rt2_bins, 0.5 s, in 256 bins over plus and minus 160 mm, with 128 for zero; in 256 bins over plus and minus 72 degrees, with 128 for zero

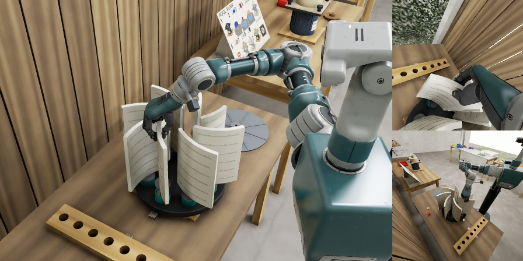R 436 -327 1035, 0 1 -100, 100 9 1, 5, tips 14 37 124, 24 57 125, 6 57 125, -10 43 56, -22 42 51. Base. Camera 337 551 1801, -1 -76 -64, -100 -3 4

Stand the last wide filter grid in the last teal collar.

0 131 125 119 129 128 126 255 128 128 128 128 128 128 128 128 128 128 128 128 128 128 128 128 128 128
